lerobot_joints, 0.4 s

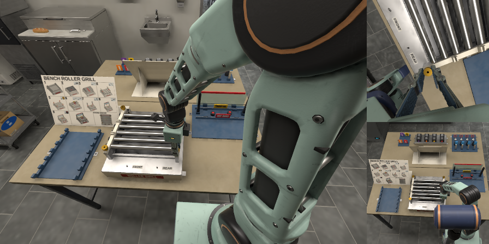R joints -31 11 2 133 -1 36 131, 312 184 161, 0 0 -100, 99 -13 0, 24. Torso joints 441. Base. Head 3 50. Camera -3 139 716, 64 3 -76, 5 -100 0
{"j1.pos": -31.3, "j2.pos": 11.2, "j3.pos": 2.0, "j4.pos": 132.8, "j5.pos": -0.6, "j6.pos": 35.9, "j7.pos": 130.9, "grip.pos": 17, "t1.pos": 441.4, "forward.pos": 0.0, "left.pos": 0.0, "turn_left.pos": 0.0, "pan.pos": 3.0, "tilt.pos": 49.8}

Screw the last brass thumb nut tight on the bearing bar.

{"j1.pos": -33.0, "j2.pos": 11.2, "j3.pos": 0.2, "j4.pos": 133.0, "j5.pos": 0.0, "j6.pos": 35.7, "j7.pos": 142.0, "grip.pos": 28, "t1.pos": 441.4, "forward.pos": -0.1, "left.pos": 0.0, "turn_left.pos": 0.0, "pan.pos": 3.0, "tilt.pos": 49.8}
